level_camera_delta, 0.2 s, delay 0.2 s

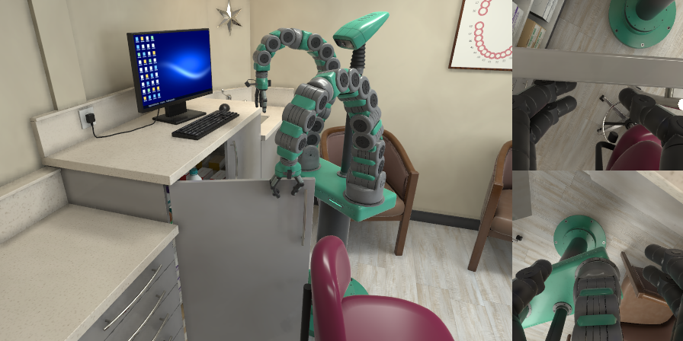R 25 439 1742, 0 100 0, -23 0 97, 89, tips 0 -54 146, 12 53 147, -12 53 147. L 106 609 1148, -2 96 28, 100 1 7, 40, tips 0 29 145, 12 -28 146, -12 -28 147. Camera 1641, 0 41 91, 100 0 0

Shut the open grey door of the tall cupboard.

R500500500500500500501t500500500i500501500m500501500 L486499601518473503501t500500501i500500500m500500500
